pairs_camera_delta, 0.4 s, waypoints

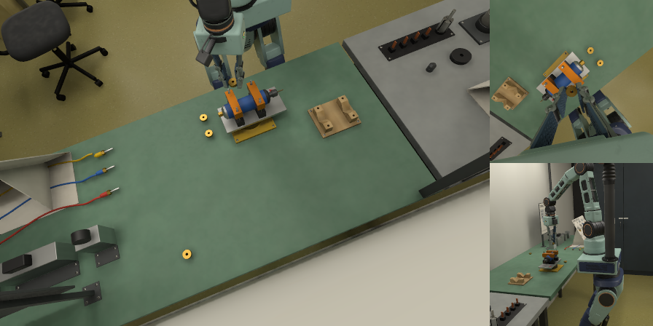R -33 -222 728, 11 36 93, -99 -8 15, 24. Base. Camera 789, -11 -36 -93

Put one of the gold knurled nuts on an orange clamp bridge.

position x=-9 y=-10 z=+8 rotation rx=+0.4 ry=-0.3 rz=-0.6 grip=-24 | base forward=+0 left=+0 turn_left=+0.0
